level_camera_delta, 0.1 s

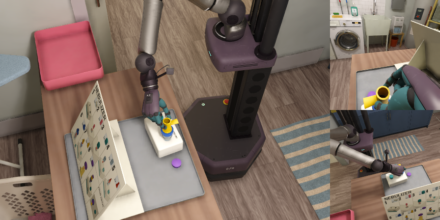R -6 1159 786, 48 85 -20, -31 -5 -95, 17, tips 18 26 124, 15 70 125, 6 45 62, -10 43 56, -22 41 51. Base. Camera 1345, -1 81 59, 100 1 0

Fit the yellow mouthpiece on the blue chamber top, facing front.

R502483499500503500514t498489500i500509500m500499505r500499504l500500503 B500500500
